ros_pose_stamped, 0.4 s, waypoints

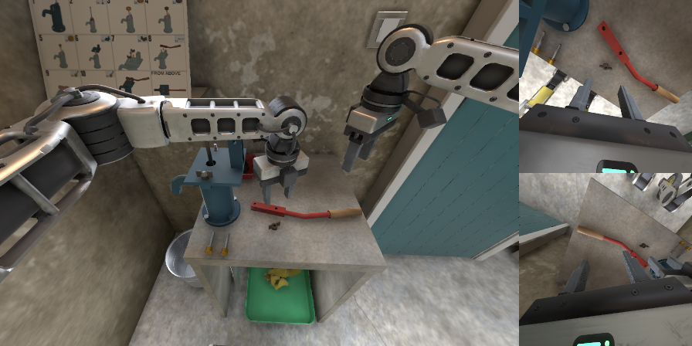R 466 -198 243, 0 0 -100, -66 75 0, 60. L 435 -26 144, 0 0 -100, 43 -90 -1, 48. Base. Head 3 41. Camera 124 4 493, 75 4 -66, 5 -100 0
right_pose: {position: {x: 0.4656, y: -0.1977, z: 0.2428}, orientation: {x: 0.352, y: -0.936, z: -0.001, w: 0.001}}
right_gripper: {position: 0.0600}
left_pose: {position: {x: 0.4349, y: -0.0260, z: 0.1437}, orientation: {x: -0.975, y: -0.220, z: 0.001, w: 0.003}}
left_gripper: {position: 0.0478}
base: {forward: 0.0000, left: 0.0000, turn_left: 0.000}
head: {pan: 0.049, tilt: 0.720}

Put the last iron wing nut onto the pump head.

right_pose: {position: {x: 0.4657, y: -0.1978, z: 0.2427}, orientation: {x: 0.352, y: -0.936, z: -0.002, w: 0.001}}
left_pose: {position: {x: 0.4346, y: -0.0252, z: 0.0234}, orientation: {x: -0.975, y: -0.223, z: 0.001, w: 0.002}}
head: {pan: 0.049, tilt: 0.718}
